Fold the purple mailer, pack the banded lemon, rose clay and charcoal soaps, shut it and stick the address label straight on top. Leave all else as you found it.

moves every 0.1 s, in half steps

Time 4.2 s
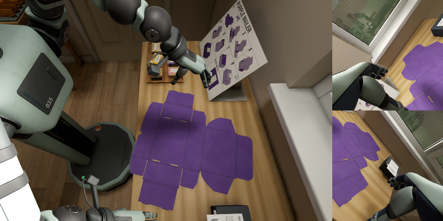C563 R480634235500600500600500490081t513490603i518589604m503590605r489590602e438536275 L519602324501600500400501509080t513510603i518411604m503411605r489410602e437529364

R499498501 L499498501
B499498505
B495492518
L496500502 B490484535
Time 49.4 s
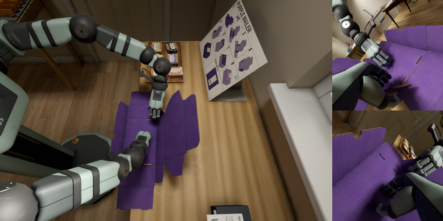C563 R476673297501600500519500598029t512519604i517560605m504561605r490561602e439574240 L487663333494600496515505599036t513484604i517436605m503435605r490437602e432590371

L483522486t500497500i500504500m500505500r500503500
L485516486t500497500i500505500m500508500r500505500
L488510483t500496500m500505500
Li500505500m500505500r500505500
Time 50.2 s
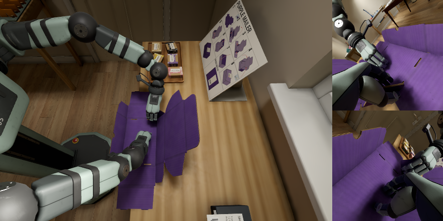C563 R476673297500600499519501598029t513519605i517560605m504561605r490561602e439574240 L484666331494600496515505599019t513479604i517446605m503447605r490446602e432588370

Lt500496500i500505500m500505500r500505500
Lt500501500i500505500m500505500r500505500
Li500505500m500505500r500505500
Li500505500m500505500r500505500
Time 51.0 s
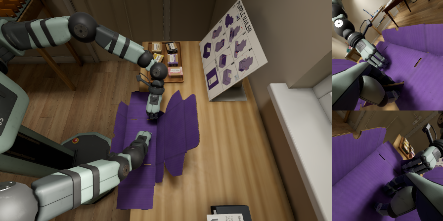C563 R476673297500600499519501598029t513519605i517560605m504561605r490561602e438574241 L484667331494600496515505599005t513476604i517458605m503458605r490457602e432588370

Ri501497500 Lt502472490i499513493m501506496r500504500
Lt503475489i499512493m501507496r501507498
Li498512494m500507497r501506497
Rt497490500 Li498513494m500508497r501507497
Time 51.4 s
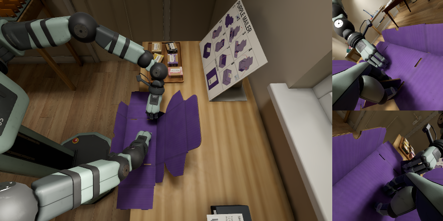C563 R476673297500600499519501598029t513519605i518560605m504561605r490561602e438574241 L484666331494600496515505599000t513470603i518460604m504459604r489459603e432588370

Lr501506497
hold
Lm500507496r502506497
Ri501497500 L496504496504492501500
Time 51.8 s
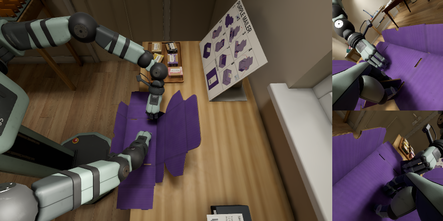C563 R476673297501600500519500598033t512515604i518560605m504561605r490561602e438574240 L484666331494600496515505599000t513470603i518460604m505460605r489459603e432588370

L490508490509480503500
Rt499495500 L488512486511470502500
L487516485516466504500
Rt499496501 L487518488513466504500
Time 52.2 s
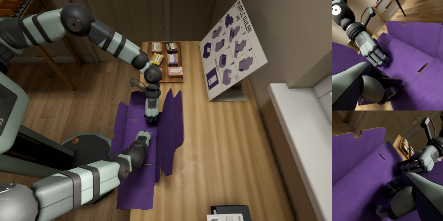C563 R476673297501600500519500598033t512515604i518561605m504561605r490561602e439574240 L482668328493600503495497600000t513470603i518460604m505460604r490460602e432580368

L490518488507466504500
Rt499497501 L493518490500466503500
L494518492492466503500e496504524
Rt499497501 L494514495489472503500
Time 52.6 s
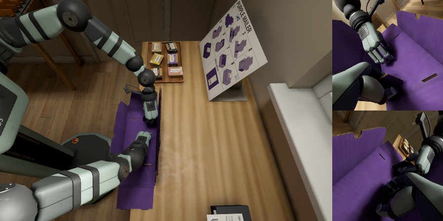C563 R476673297501600500519500598032t512516605i518561605m504561605r490561602e439574240 L481670325492600498472499596000t513470603i518461604m505460604r490460602e431577369

hold
Rt499498500 L494510500499494504500
Rt500498500
hold
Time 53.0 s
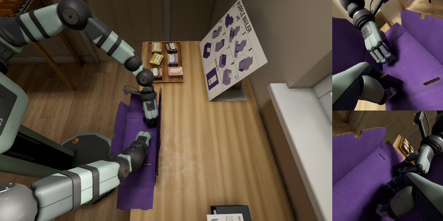C563 R476673297501600499519500598032t512516605i518561605m504561605r490561602e439574240 L481670325492600497468501595000t512470603i518461604m505460604r490460602e431577371

Ri500495499 L496514502t505480492i499510495m499505498r501504498
Rt500499500 L496520502t505483494i499508496m499504498
L494524500t504485494i500507496m499503498r500503498
Ri500494500 L496528502t504487496i500507497m500503499
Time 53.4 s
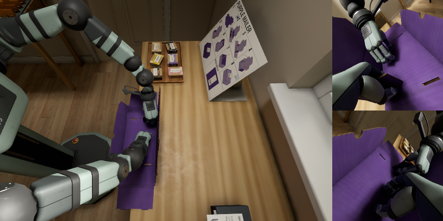C563 R476673296501600499519501598032t512517604i518562605m504561605r490561602e439574241 L481671325493600496468501595000t512471603i518461604m504460604r490460602e431578371

Rt501500501 L496530502t504488496i499506497m500502499r500502499
R491536486 L496532502t502488496i499505498r500501499
Ri501493500 L499528501i500504498
Rt502500500 L500526503t501489496
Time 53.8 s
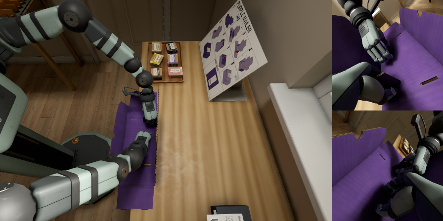C563 R476673296501600499519500598032t511517605i517562606m504561605r490561602e439574240 L481672325493600496468502595000t512471603i517460604m504459604r490460602e431579371

Rt502501500 L500526503t501489497r500501500
Lt501490497
Ri501493499 L500524503
hold
Rt502502500i500492499
R491526486 L500526503
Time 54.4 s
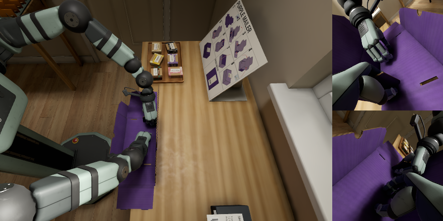C563 R476673296501600500519500598032t512517604i518562606m504561605r490561602e439574240 L481673325493600496468502595000t512471603i517460604m504460604r490460602e431579370

R491506486t503502500 L500528503
R491490480497502503500t501501500i501496499r500498500 L500532503
R495480470506504500500t500510498i500495499m500497500
R496476458514510497500t501520495i500493498m500494499r500496500
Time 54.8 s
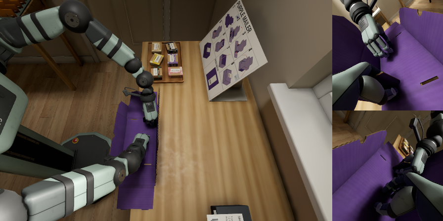C563 R474671293500600500520500598026t513520604i518556605m504560605r490560602e437571237 L481673325493600496468502595000t513471603i517460604m504460603r490460602e431579370

R494480439520514497500t503531488i499485495m500490497
R493484425525518496500t499495501i500501501m500499500
R493490420528520496500t498489504i500503502m500499501r500496500
R496494419528522496500t498489506i500502503m500499502r500495500
